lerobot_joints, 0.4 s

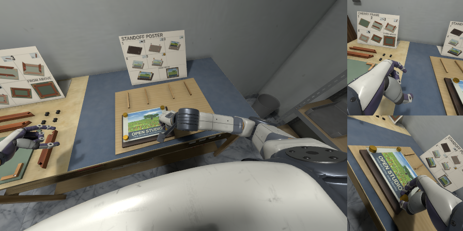R joints 34 36 -62 136 21 -88 50, 389 -56 65, 1 0 -100, 90 44 1, 15, tips 14 31 124, 23 58 125, 7 65 125, -10 43 56, -22 42 51. L joints 29 111 -63 126 9 -5 136, 428 401 150, 28 -58 -77, -90 -44 0, 38, tips 11 -9 124, 21 -88 125, 5 -36 72, -9 -34 63, -20 -35 59. Torso joints 705. Base. Head -15 56. Camera 119 -18 584, 54 -14 -83, -26 -97 0
{"right_j1.pos": 34.2, "right_j2.pos": 36.5, "right_j3.pos": -62.1, "right_j4.pos": 136.2, "right_j5.pos": 21.5, "right_j6.pos": -87.8, "right_j7.pos": 49.6, "right_grip.pos": 15, "right_thumb_x.pos": 14.0, "right_thumb_y.pos": 31.4, "right_thumb_z.pos": 123.8, "right_index_x.pos": 23.4, "right_index_y.pos": 58.0, "right_index_z.pos": 124.7, "right_middle_x.pos": 7.4, "right_middle_y.pos": 64.5, "right_middle_z.pos": 125.3, "right_ring_x.pos": -9.9, "right_ring_y.pos": 42.9, "right_ring_z.pos": 55.8, "right_little_x.pos": -21.7, "right_little_y.pos": 41.6, "right_little_z.pos": 51.0, "left_j1.pos": 28.7, "left_j2.pos": 111.1, "left_j3.pos": -63.0, "left_j4.pos": 125.5, "left_j5.pos": 9.2, "left_j6.pos": -5.1, "left_j7.pos": 136.1, "left_grip.pos": 39, "left_thumb_x.pos": 11.2, "left_thumb_y.pos": -9.3, "left_thumb_z.pos": 124.0, "left_index_x.pos": 21.3, "left_index_y.pos": -88.0, "left_index_z.pos": 125.0, "left_middle_x.pos": 5.3, "left_middle_y.pos": -35.8, "left_middle_z.pos": 72.0, "left_ring_x.pos": -9.0, "left_ring_y.pos": -34.4, "left_ring_z.pos": 63.0, "left_little_x.pos": -20.3, "left_little_y.pos": -35.1, "left_little_z.pos": 58.7, "t1.pos": 704.8, "forward.pos": 0.0, "left.pos": 0.0, "turn_left.pos": 0.0, "pan.pos": -15.0, "tilt.pos": 56.1}

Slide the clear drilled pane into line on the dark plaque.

{"right_j1.pos": 34.1, "right_j2.pos": 35.2, "right_j3.pos": -62.3, "right_j4.pos": 136.4, "right_j5.pos": 19.9, "right_j6.pos": -91.0, "right_j7.pos": 53.1, "right_grip.pos": 0, "right_thumb_x.pos": 19.4, "right_thumb_y.pos": 58.1, "right_thumb_z.pos": 113.0, "right_index_x.pos": 21.2, "right_index_y.pos": 47.6, "right_index_z.pos": 120.8, "right_middle_x.pos": 5.0, "right_middle_y.pos": 47.1, "right_middle_z.pos": 118.1, "right_ring_x.pos": -10.0, "right_ring_y.pos": 43.1, "right_ring_z.pos": 55.4, "right_little_x.pos": -21.1, "right_little_y.pos": 40.8, "right_little_z.pos": 51.6, "left_j1.pos": 28.8, "left_j2.pos": 111.1, "left_j3.pos": -63.0, "left_j4.pos": 125.6, "left_j5.pos": 9.2, "left_j6.pos": -5.1, "left_j7.pos": 136.1, "left_grip.pos": 39, "left_thumb_x.pos": 11.4, "left_thumb_y.pos": -9.3, "left_thumb_z.pos": 123.5, "left_index_x.pos": 21.7, "left_index_y.pos": -87.5, "left_index_z.pos": 125.4, "left_middle_x.pos": 5.4, "left_middle_y.pos": -35.6, "left_middle_z.pos": 72.4, "left_ring_x.pos": -9.1, "left_ring_y.pos": -33.9, "left_ring_z.pos": 63.8, "left_little_x.pos": -19.7, "left_little_y.pos": -35.2, "left_little_z.pos": 58.6, "t1.pos": 704.7, "forward.pos": 0.0, "left.pos": -0.2, "turn_left.pos": 0.0, "pan.pos": -15.0, "tilt.pos": 56.1}
